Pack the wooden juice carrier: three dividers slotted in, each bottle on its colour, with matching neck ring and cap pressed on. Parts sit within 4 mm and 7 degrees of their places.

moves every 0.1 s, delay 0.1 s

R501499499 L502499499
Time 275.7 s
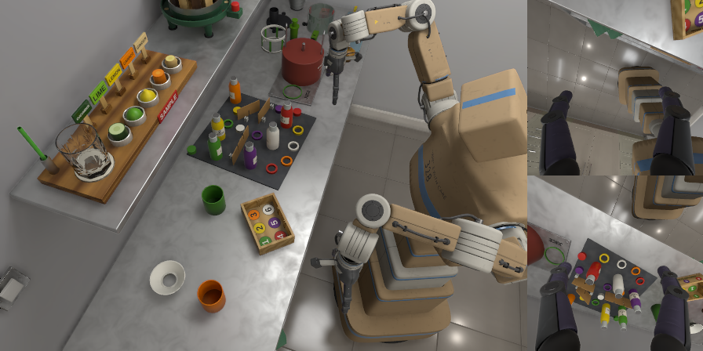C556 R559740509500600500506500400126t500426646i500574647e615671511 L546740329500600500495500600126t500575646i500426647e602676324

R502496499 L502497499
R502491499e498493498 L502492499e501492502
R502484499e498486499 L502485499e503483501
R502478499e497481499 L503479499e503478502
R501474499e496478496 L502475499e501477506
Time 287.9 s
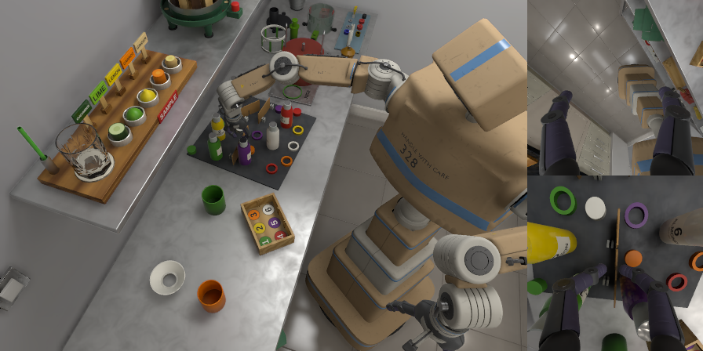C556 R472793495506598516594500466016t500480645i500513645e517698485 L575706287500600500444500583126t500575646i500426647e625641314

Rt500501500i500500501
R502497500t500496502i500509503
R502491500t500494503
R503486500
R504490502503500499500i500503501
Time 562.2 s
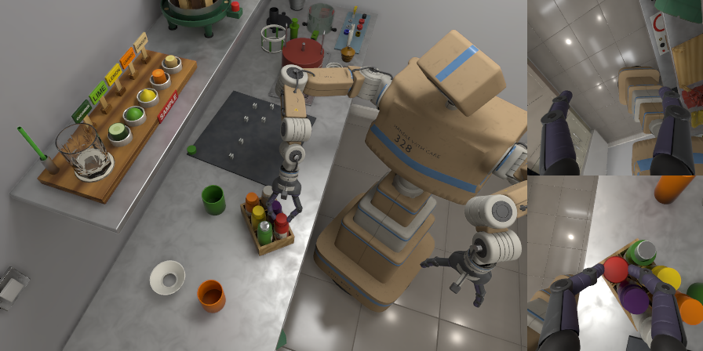C556 R512777395488586451403500524032t500477645i500525646e521711483 L617742327500600500428500569126t500575646i500426647e662675363

R502501500
R502504500
R501503500
R501502500t500518494i500472490
Rt500506499i500490498
Rt500499500i500501500
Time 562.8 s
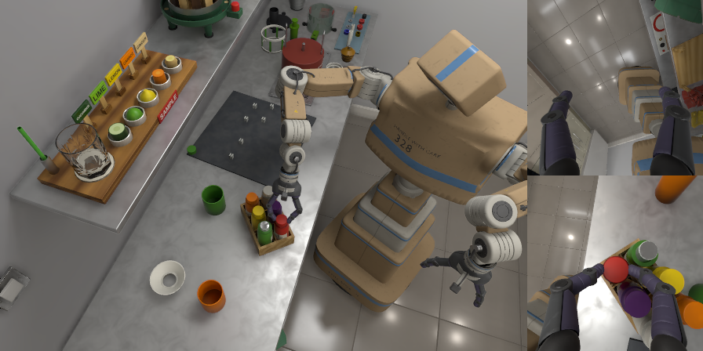C556 R512779394488586451403500524032t500477645i500525646e521712482 L617742327500600500428500569126t500575646i500426647e662675363

R501501501501500500500t500497500i500503500
hold
hold
R501498502t500498500i500503500
R501491502t500498500
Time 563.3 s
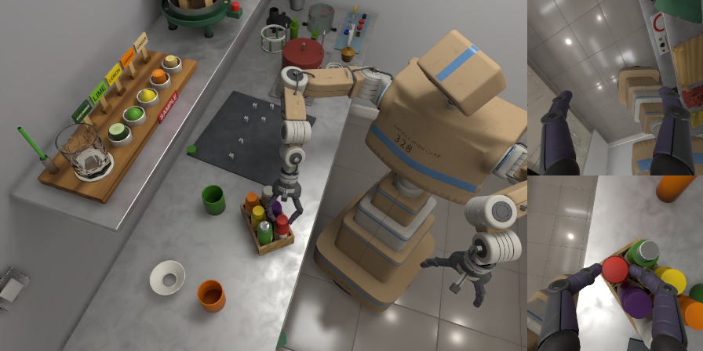C556 R512779394488587451403500524039t500473645i500528647e521712482 L617742327500600500428500569126t500575646i500426647e662675363

R500483502
R496475506500501500500
R490470513499502500500t500499500i500501500
R480475524499505500500t500498500
R472486534499507500500t500498501
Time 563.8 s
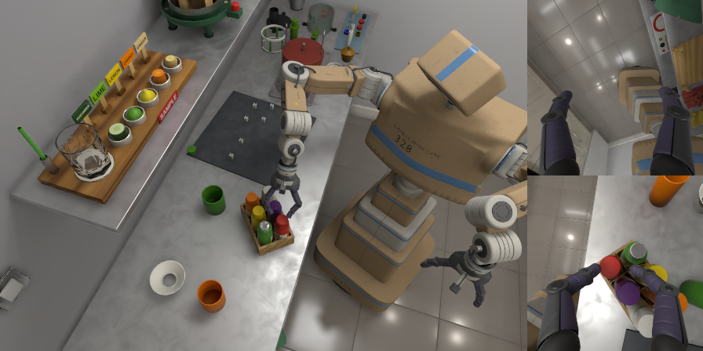C556 R509770397488586451403500525043t500471645i500531647e521707485 L617742327500600500428500569126t500575646i500426647e662675363

R467495539499509501500t500498501
R464502541499511501500
R465507540498513501500
R465510540498514501500
R465512541499515501500
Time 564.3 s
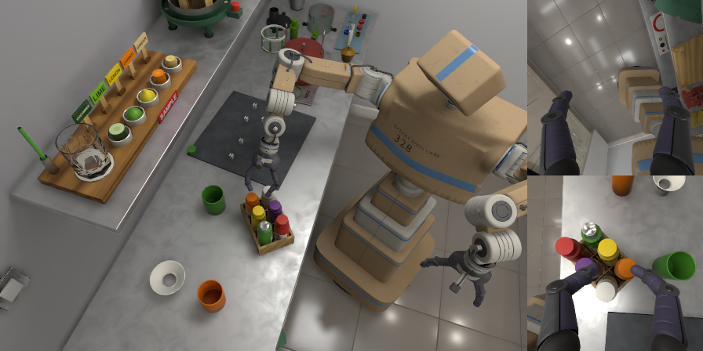C556 R491768417478585452409501542046t500468646i500531647e519710503 L617742327500600500428500569126t500575646i500426647e662675363

R466514540499515502500
R467515539498515502500
R467515539498515502500
R467516538498515502500
R467516537498516502500
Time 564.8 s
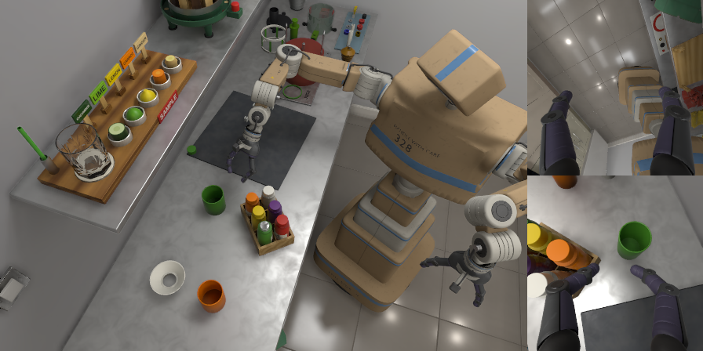C556 R469778441462582458426501568046t500468646i500531647e520719520 L617742327500600500428500569126t500575646i500426647e662675363

R466517539499516502500
R468517538499515503500e502505508
R467517538499515503500e502506507
R466516539499515503500
R467517539499514502500
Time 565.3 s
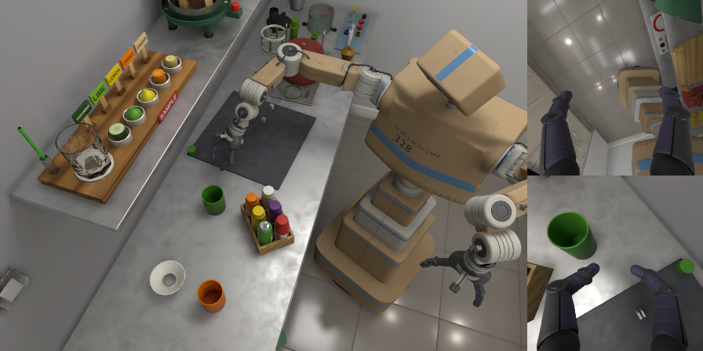C556 R450788462448580469449501586046t500468646i500531647e521723526 L617742327500600500428500569126t500575646i500426647e662675363

R467517538499513502500
R467516537500512503500
R468516536500511503500
R468516536499510502500
R471514533499508502500
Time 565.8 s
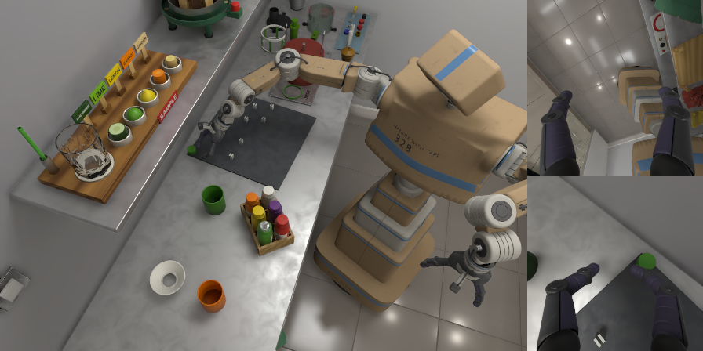C556 R432797482441578480468500595046t500468646i500531647e520727524 L617742327500600500428500569126t500575646i500426647e662675363

R479510525500506502500
R488505515
R495501505500501501500
R500499501
hold
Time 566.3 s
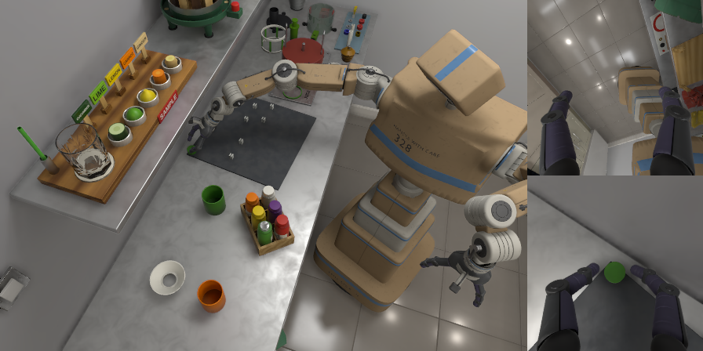C556 R421803494438577485477500597046t500468646i500531647e518732516 L617742327500600500428500569126t500575646i500426647e662675363

hold
hold
hold
R503497499
hold
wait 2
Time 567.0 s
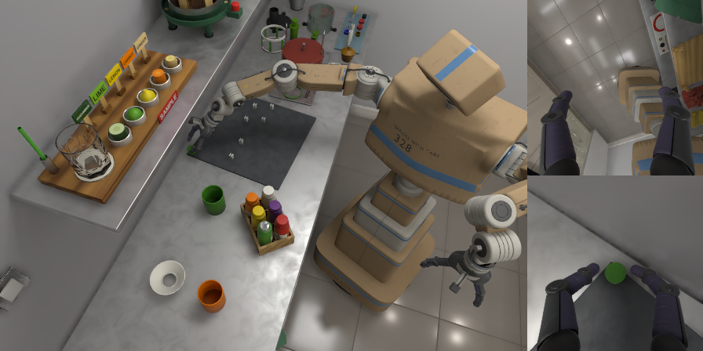C556 R422803493438577485477500597046t500468646i500531647e518732516 L617742327500600500428500569126t500575646i500426647e662675363

R503505501
R503512500
R502514500
R502511500
R503505501
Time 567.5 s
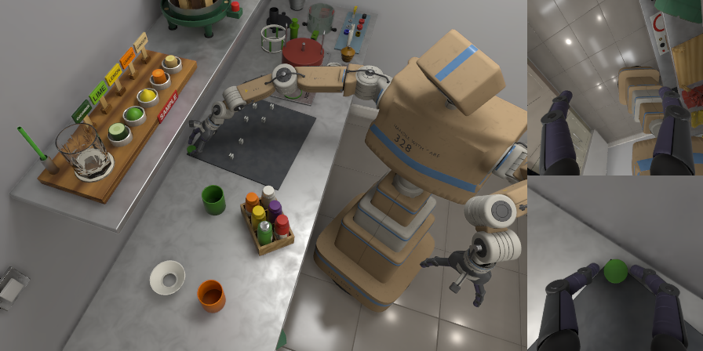C556 R421808493438577485477500597046t500468646i500531647e518735514 L617742327500600500428500569126t500575646i500426647e662675363

R503500500
hold
Rt500505500i500495500
hold
Rt500505500i500495500
Rt500505500i500495500
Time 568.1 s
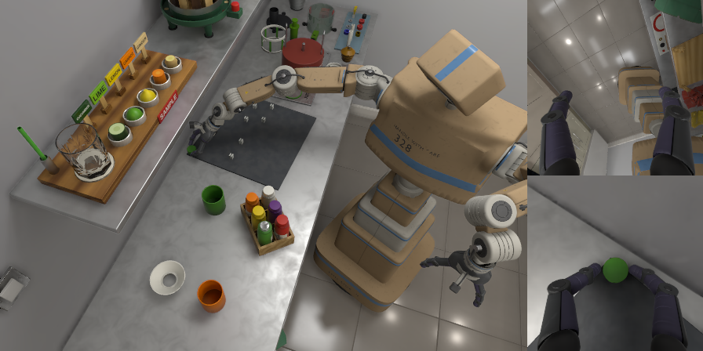C556 R422809493438577485477500597039t500472646i500528647e518736514 L617742327500600500428500569126t500575646i500426647e662675363

Rt500505500i500495500
Rt500505499i500493498
Rt500514495i500479492
Rt500522491i500466485
R503497500t500524489i500464483
R503492500t500525490
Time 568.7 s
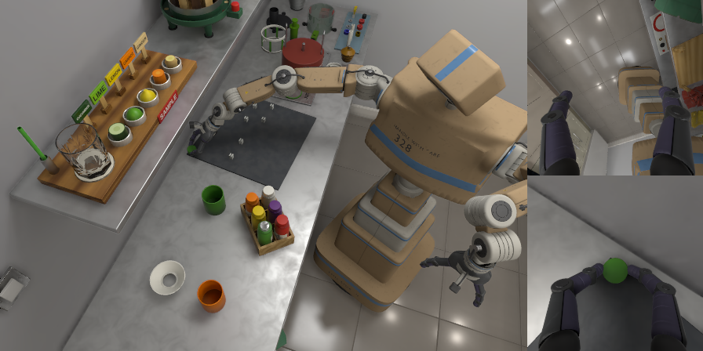C556 R422809493438577485477500597032t500476646i500525646e518736514 L617742327500600500428500569126t500575646i500426647e662675363

R502485500t500524490i500464484
R503474499
R506465496
R512461487500498500500
R518461478500496500500
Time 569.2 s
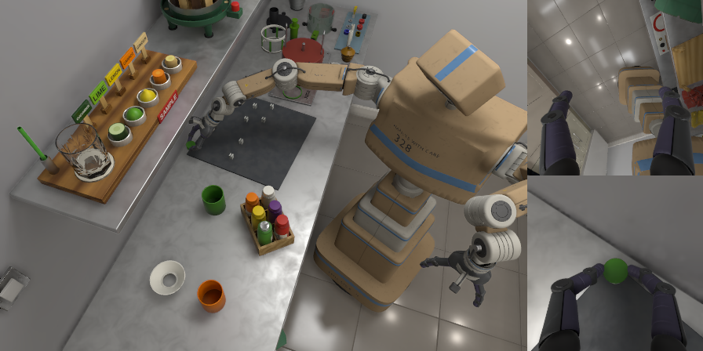C556 R423798492437576485477500597031t500477645i500525646e519728519 L617742327500600500428500569126t500575646i500426647e662675363

R524465469500495500500
R528470463500493500500
R530476460500491499500
R531480459500490499500
R532483457500489500500
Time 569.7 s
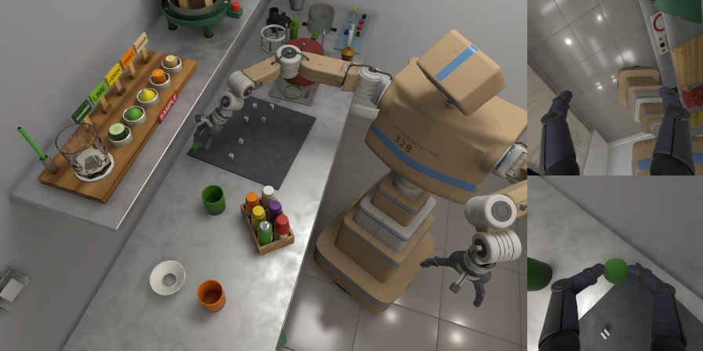C556 R436782473440576477464500593031t500477645i500525646e521722524 L617742327500600500428500569126t500575646i500426647e662675363

R533485456500488500500e498491491
R532487456500487499500e498489488
R533489455500486499500
R533490455500486500500
R533491456500486500500
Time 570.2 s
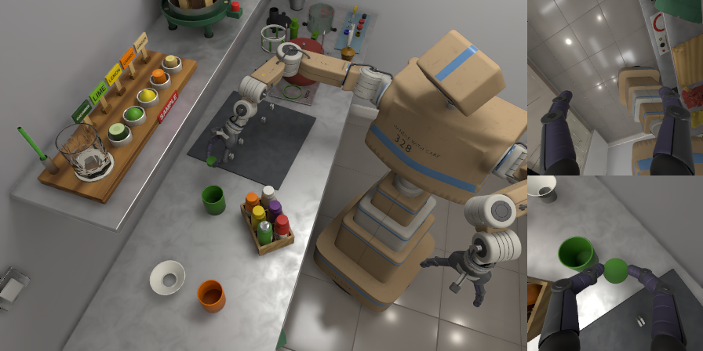C556 R453776449447577464443500582031t500477645i500525646e520718519 L617742327500600500428500569126t500575646i500426647e662675363

R533492457499486499500
R533492456499486499500
R532492457500486500500
R533492456500486500500
R533492455500487500500
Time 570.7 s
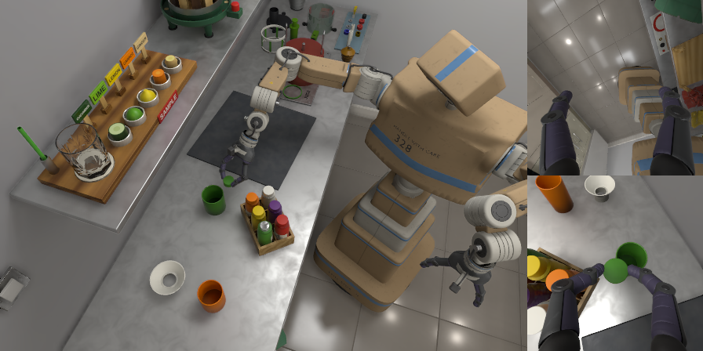C556 R470772424458577451424500565031t500477645i500525646e518715508 L617742327500600500428500569126t500575646i500426647e662675363

R533491455500488500500
R533491455500488500500
R533492456499489500500
R533492457499490500500e505492465
R531492459500492500500
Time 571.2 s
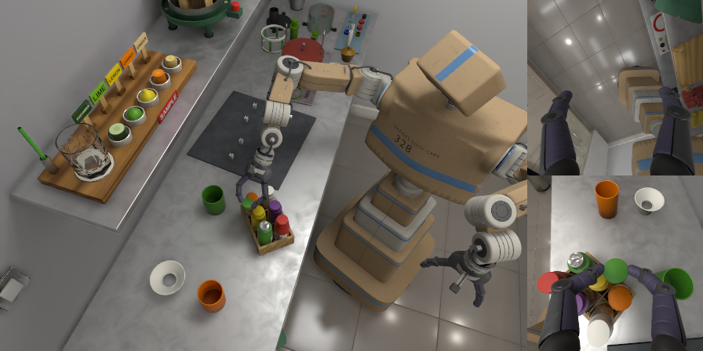C556 R486769402468577444413500549031t500477645i500525646e519712495 L617742327500600500428500569126t500575646i500426647e662675363

R524494468500494500500
R517498478499496500500
R509501489
R503503498
R501502501500500500500
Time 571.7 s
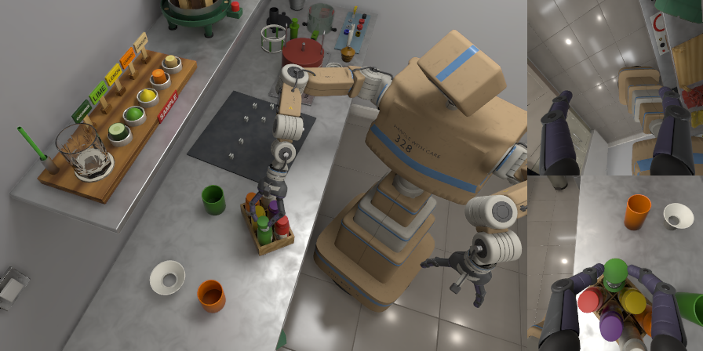C556 R497768386474576441408500540031t500477645i500525646e521711482 L617742327500600500428500569126t500575646i500426647e662675363

hold
hold
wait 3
R501499502
hold
R501498502
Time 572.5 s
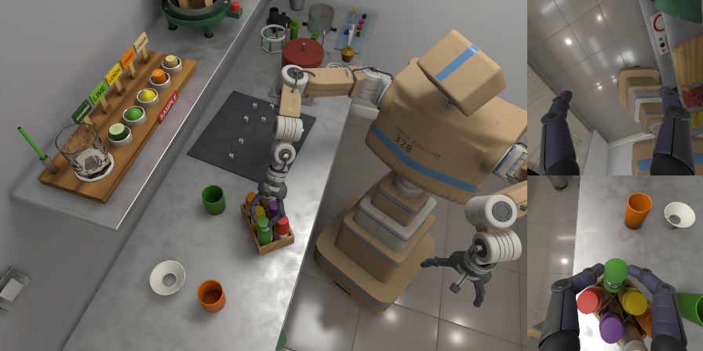C556 R496769387474577441408500540031t500477645i500525646e521711482 L617742327500600500428500569126t500575646i500426647e662675363

R501498501
hold
R502499501
R504503505
R505508508
R504510507
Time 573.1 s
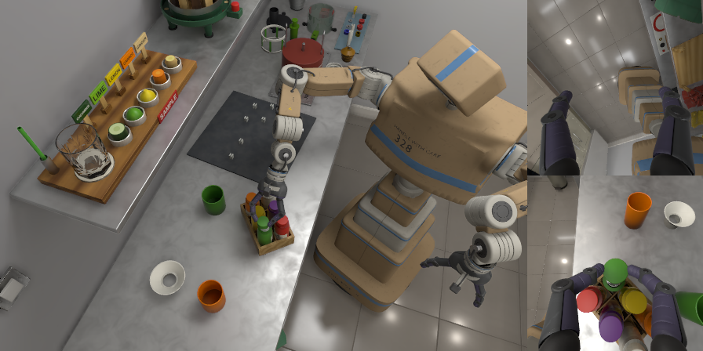C556 R497770388474577441408500540031t500477645i500525646e521711483 L617742327500600500428500569126t500575646i500426647e662675363

R503511504
R502512501
R501510500
R501510501
R501509502
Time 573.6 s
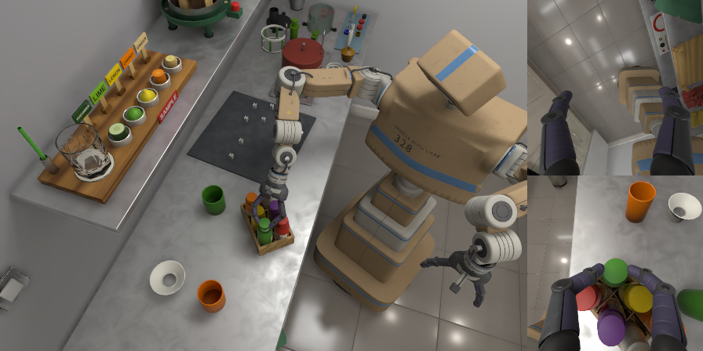C556 R498777389474577441408500540031t500477645i500525646e519715485 L617742327500600500428500569126t500575646i500426647e662675363

R502509502
R502510503
R502510503
R501508502
R501503502
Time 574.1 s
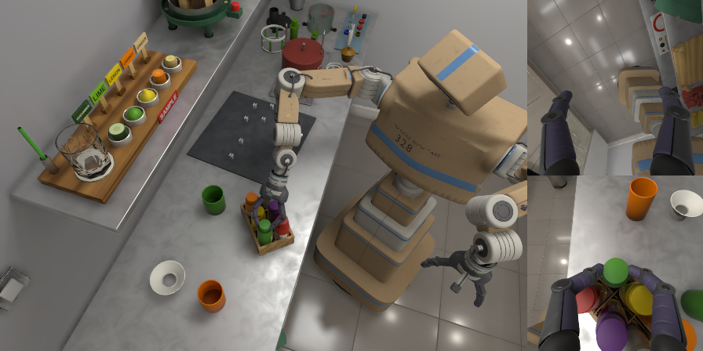C556 R498779389474576440408500540031t500477645i500525646e519717486 L617742327500600500428500569126t500575646i500426647e662675363

R501498502
R501494501 L501499501
R501493501
R501493501
hold
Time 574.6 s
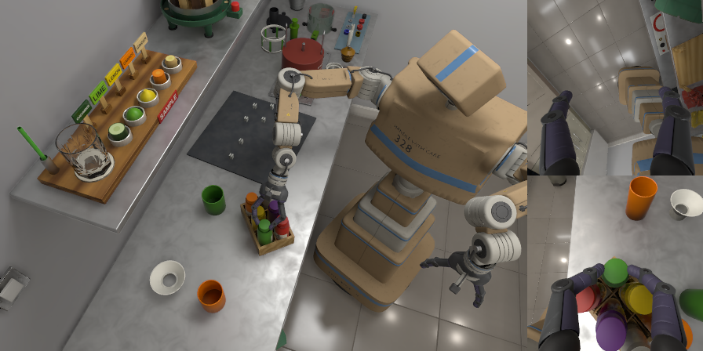C556 R498778389474577441408500540031t500477645i500525646e519716485 L617742327500600500428500569126t500575646i500426647e662675363

hold
hold
hold
R502499500501500501500
R502501500502500502500
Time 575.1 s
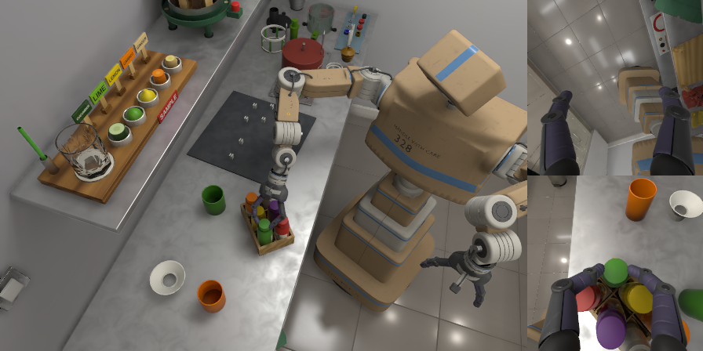C556 R498778389474577441408500540031t500477645i500525646e520715485 L617742327500600500428500569126t500575646i500426647e662675363

R503505501
R503509502
R502512503
R502515503
R502515504
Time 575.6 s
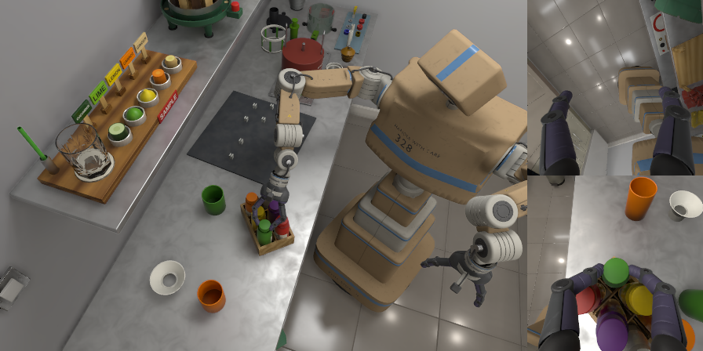C556 R498779389472576441408498540031t500478645i500525646e519716484 L617742327500600500428500569126t500575646i500426647e662675363

R502513504
R502507503
R501500502
R501495502
R501491501
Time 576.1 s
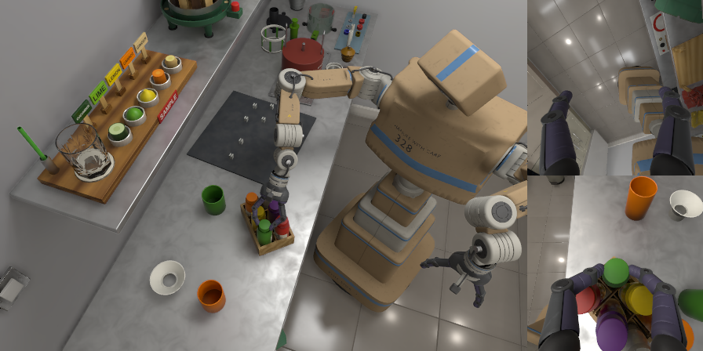C556 R498779389473577442408498540031t500477645i500525646e520716484 L617742327500600500428500569126t500575646i500426647e662675363

R502492501
hold
hold
hold
R501502500
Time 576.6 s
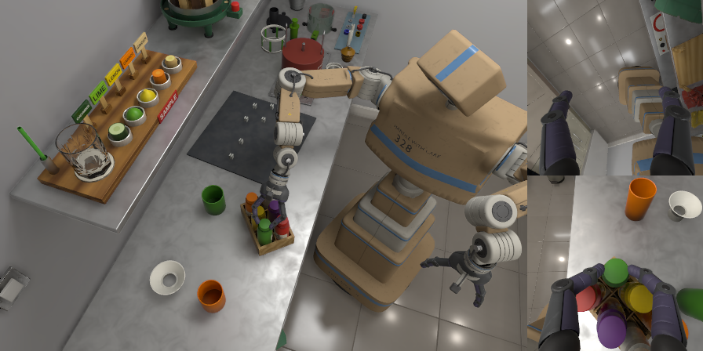C556 R498777389473577442408498540031t500477645i500525646e520715484 L617742327500600500428500569126t500575646i500426647e662675363

R501506501t500518493i500472489
R502504501t500506498i500490497
Rt500499500i500501500
Rt500497500i500503500
Rt500497500i500503500
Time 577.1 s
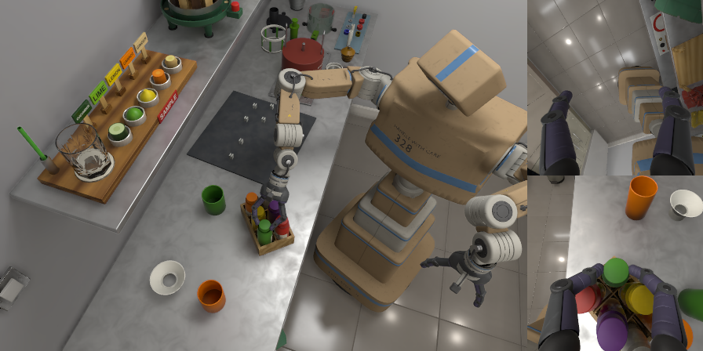C556 R498779389473577442408498540035t500476645i500527646e520716484 L617742327500600500428500569126t500575646i500426647e662675363

R501500501
R501498501t500495500i500503500
R501493501
R501487501t500496501
R501485502t500497501
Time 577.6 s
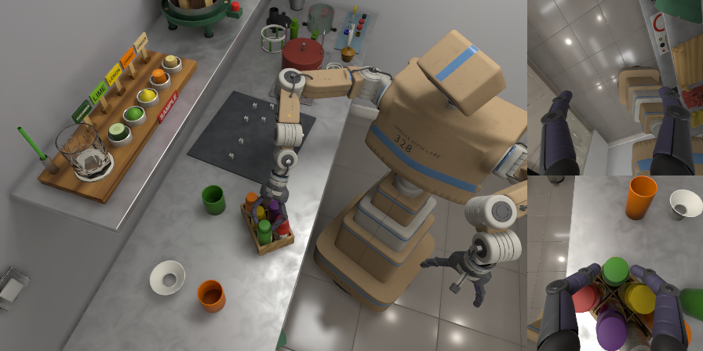C556 R498778389473577442408498540045t500470645i500531646e520715484 L617742327500600500428500569126t500575646i500426647e662675363

R502486502
R502491502
hold
hold
Rt500506500i500494500
Rt500512500i500488500
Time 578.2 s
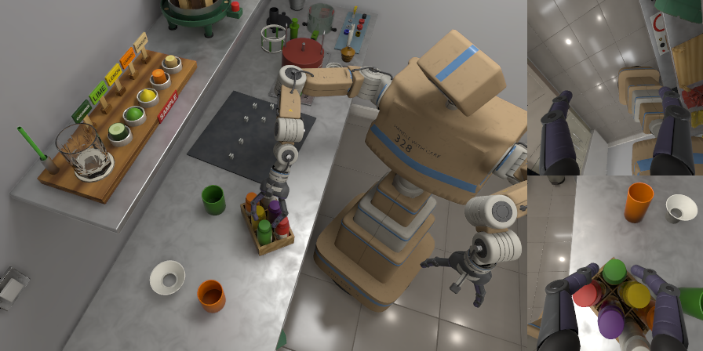C556 R498774390473577442408498540047t500468646i500531646e520713485 L617742327500600500428500569126t500575646i500426647e662675363

Rt500512500i500488500
Rt500513500i500488500
Rt500503499i500496499
Rt500511496i500485495
Rt500503499i500496499
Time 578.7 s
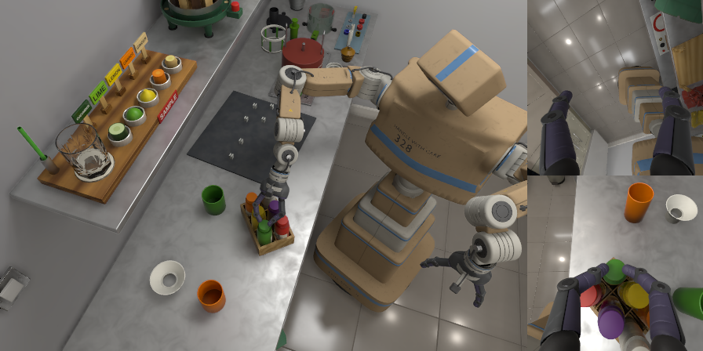C556 R498774390473577442408498540018t500483646i500517646e520713485 L617742327500600500428500569126t500575646i500426647e662675363

Rt500511497i500486495
Rt500498502i500502503
Rt500503499i500494498
Rt500496502i500506503
R502502501
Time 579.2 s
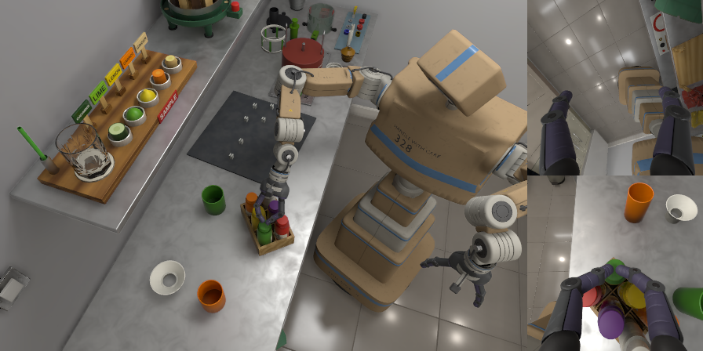C556 R498774390473577442408498540003t500489645i500509645e520713485 L617742327500600500428500569126t500575646i500426647e662675363

R502506501t500497502
R501508501
R502509502
R502512503
R500514503t500497501
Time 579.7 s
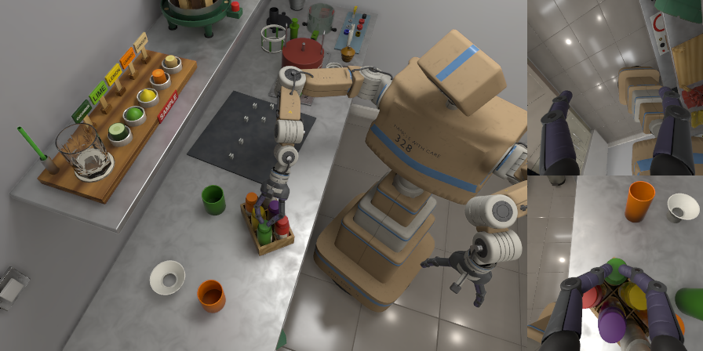C556 R499775390473576441408498540008t500488645i500513646e520714485 L617742327500600500428500569126t500575646i500426647e662675363

hold
R500514504t500496502i500500501
Rt500499501i500498500
Rt500503500i500493498
R500513503t500507498i500487495
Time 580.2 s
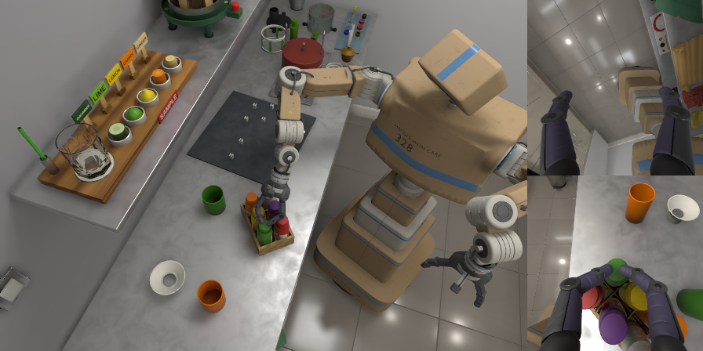C556 R499776390473575440408499540008t500489644i500513646e519715485 L618742327500600500428500569126t500575646i500426647e662675363

R500509503i500486494
R498503504i500491497
R497497504t500493504i500507504
R498492502t500492504
R500487501t500492503
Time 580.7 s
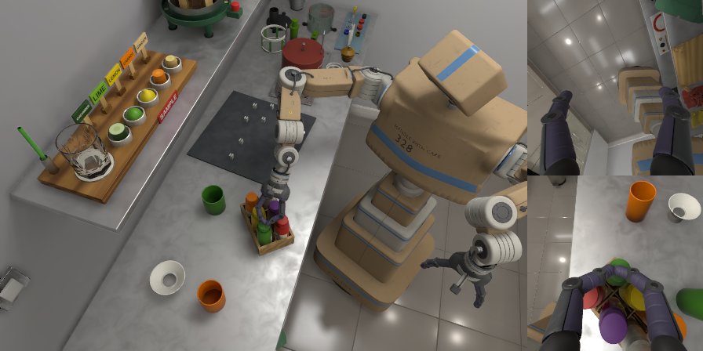C556 R498775390473577442408498540000t500491644i500506644e520714485 L617742326500600500428500569126t500575646i500426647e662675363

R502482502t500493501i500508501
R505476505t500484500i500518500
R508472509t500475499i500528500
R514466516t500477499i500526500
R519463521
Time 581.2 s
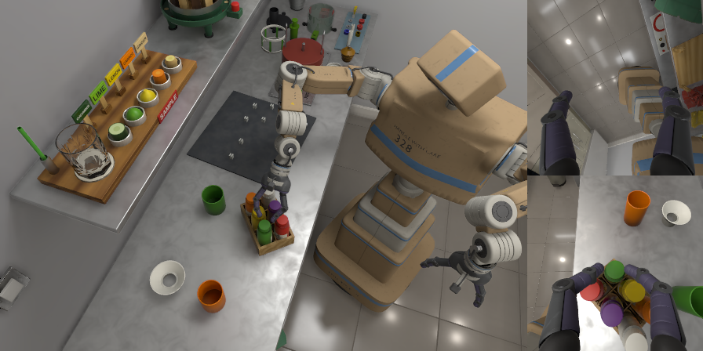C556 R499765392473577442408498540039t500470647i500526647e521709486 L617742327500600500428500569126t500575646i500426647e662675363

R520463523
R519467521e506481514
R514475516
R509483511
R505492505
